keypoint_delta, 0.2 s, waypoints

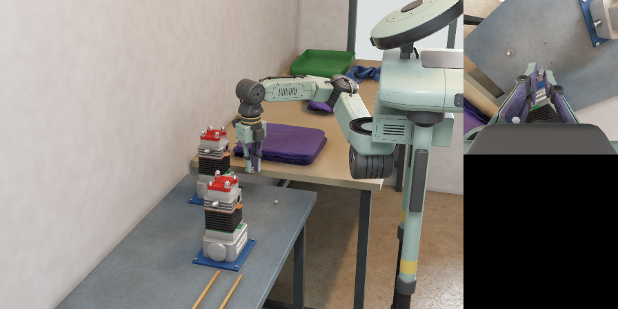R 39 815 1759, 0 100 0, -79 0 -61, 12. Base. Camera 992, -1 40 92, 100 3 0

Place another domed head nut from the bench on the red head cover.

R487465456488501496515501501 B500500500
